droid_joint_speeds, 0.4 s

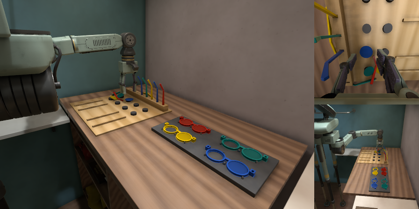R joints -80 98 85 91 82 96 84, 676 311 878, -1 -1 -100, -100 9 1, 55. Torso joints 618. Base. Camera 207 -403 1135, 64 67 -37, 73 -68 3

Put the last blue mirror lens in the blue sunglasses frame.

[0.00, -0.03, 0.03, -0.01, 0.03, -0.03, 0.02, 0.54, 0.000, 0.000, 0.000, 0.000]
